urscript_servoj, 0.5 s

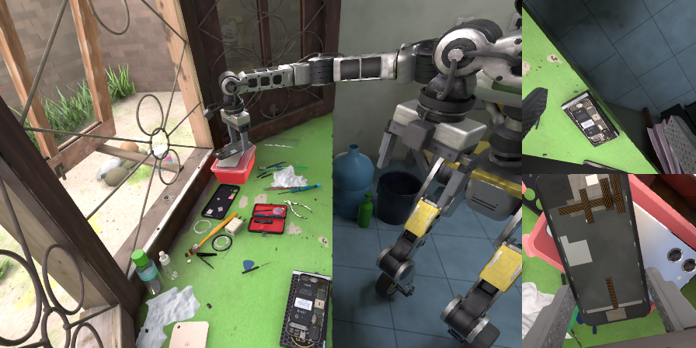R joints 74 63 -65 45 -103 92 -22, 465 -592 123, 0 0 -100, 6 -100 0, 66. L joints 110 13 -90 92 106 -90 75, 413 -22 278, 6 -6 -100, 7 100 -6, 110. Torso joints 367. Camera 807 162 586, -39 -71 -59, -83 54 -10
servoj([1.2847, 1.0939, -1.1360, 0.7914, -1.7914, 1.6043, -0.3918]) # right
rq_move(102) # right
servoj([1.9132, 0.2270, -1.5694, 1.5987, 1.8552, -1.5649, 1.3172]) # left
rq_move(0) # left
set_torso([0.367])

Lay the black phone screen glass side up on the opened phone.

servoj([1.3141, 1.0901, -1.1945, 1.1103, -1.7435, 1.6513, -0.3992]) # right
rq_move(116) # right
servoj([1.8094, 0.4063, -1.5594, 1.7867, 1.6140, -1.2834, 1.1380]) # left
set_torso([0.366])
